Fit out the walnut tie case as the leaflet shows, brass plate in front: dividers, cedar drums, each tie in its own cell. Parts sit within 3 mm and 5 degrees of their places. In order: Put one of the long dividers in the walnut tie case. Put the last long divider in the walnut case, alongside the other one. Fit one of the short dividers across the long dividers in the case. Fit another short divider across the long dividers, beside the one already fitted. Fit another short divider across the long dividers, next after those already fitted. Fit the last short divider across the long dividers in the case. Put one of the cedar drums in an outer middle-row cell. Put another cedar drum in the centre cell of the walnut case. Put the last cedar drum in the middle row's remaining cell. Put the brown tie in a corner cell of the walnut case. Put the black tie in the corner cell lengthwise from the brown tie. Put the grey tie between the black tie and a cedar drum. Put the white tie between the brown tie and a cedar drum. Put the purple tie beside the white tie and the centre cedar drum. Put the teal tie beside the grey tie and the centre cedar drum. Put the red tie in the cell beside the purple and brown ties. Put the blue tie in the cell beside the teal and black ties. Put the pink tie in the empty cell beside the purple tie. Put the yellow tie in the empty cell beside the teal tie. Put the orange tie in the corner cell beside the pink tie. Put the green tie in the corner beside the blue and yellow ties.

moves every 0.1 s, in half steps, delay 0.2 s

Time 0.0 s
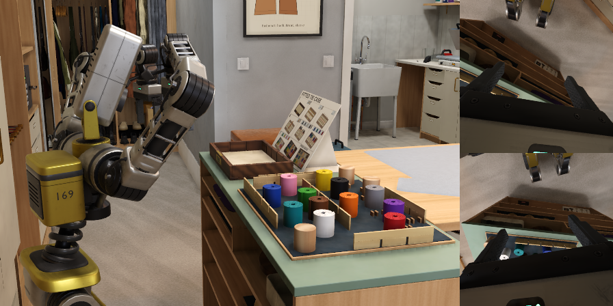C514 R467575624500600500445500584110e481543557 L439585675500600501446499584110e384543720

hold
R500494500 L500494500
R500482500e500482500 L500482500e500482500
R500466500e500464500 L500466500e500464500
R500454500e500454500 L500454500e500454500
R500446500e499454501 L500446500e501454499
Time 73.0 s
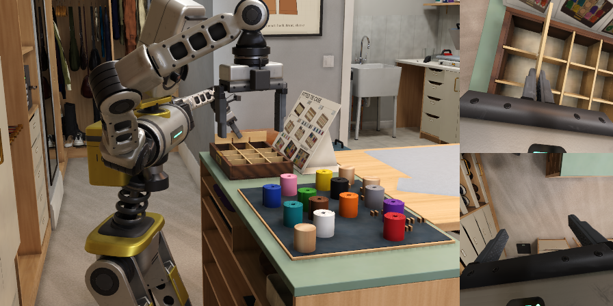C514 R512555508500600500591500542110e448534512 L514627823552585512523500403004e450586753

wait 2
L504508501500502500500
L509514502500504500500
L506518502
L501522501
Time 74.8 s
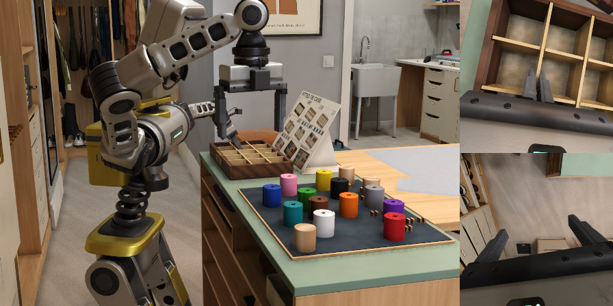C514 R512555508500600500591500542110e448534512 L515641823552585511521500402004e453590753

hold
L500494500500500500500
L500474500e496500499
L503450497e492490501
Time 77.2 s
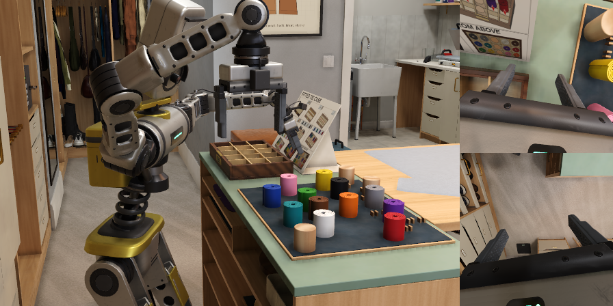C514 R512555508500600500591500542110e448534513 L570624749538592505513500401074e480580752

L587500435499502504500e596490457
L587498438499502504500e594488447
L584502438500504506500
L581500441500504506500
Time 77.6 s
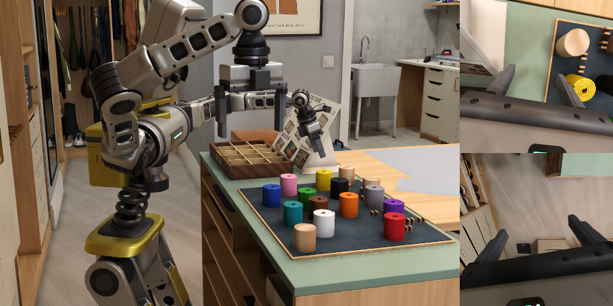C514 R512555508500600500591500542110e448534512 L589624735534594504512499401074e501579742

L565502451
L546504466
L523504486500500500500
hold
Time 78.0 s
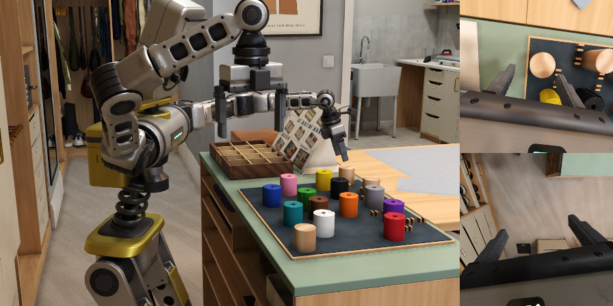C514 R512555508500600500591500542110e448534513 L604625723531595503510500400074e516578730

hold
hold
L500522500
L500542500500502497500
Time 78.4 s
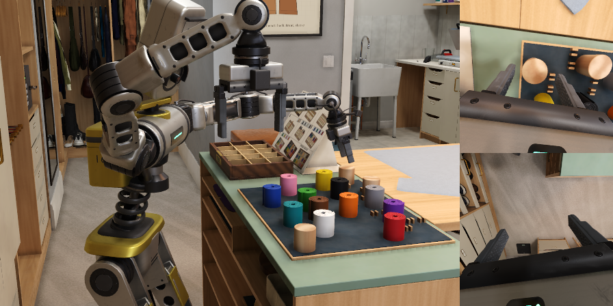C514 R512555508500600500591500542110e448534513 L606625722530595503510500400074e517578729

L500546500
L499536501
L500522500
hold
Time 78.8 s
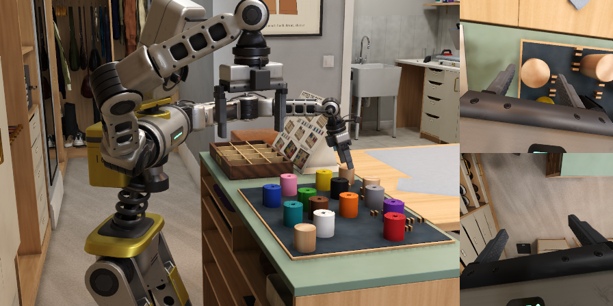C514 R512555508500600500591500542110e448534513 L606633722532595502509499400074e516581729

L500500500
L500500500500500500460
L500500500500500500460
L500500500500500500460
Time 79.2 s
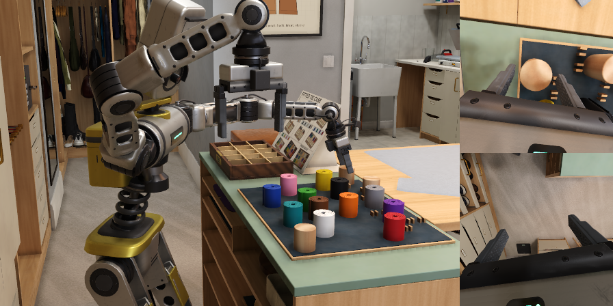C514 R512555508500600500591500542110e448534513 L606635722532595502509499400074e516581729

L500500500500500500490
L500500500500500500490
L500500500500500500490
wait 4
L500474500
L497444503
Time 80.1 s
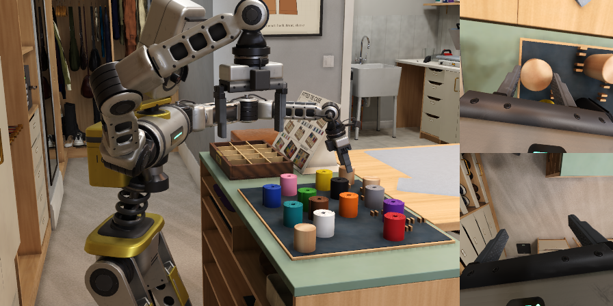C514 R512555508500600500591500542110e448534513 L606635722532595502509499400054e516581729

L482418511
L463414524
L440436541
L420466555
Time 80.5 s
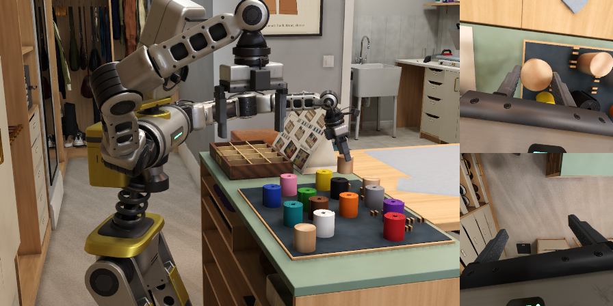C514 R512555508500600500591500542110e448534513 L602620725532595502509500400054e513577733

L409488564
L409496567
L412500569
L412502572
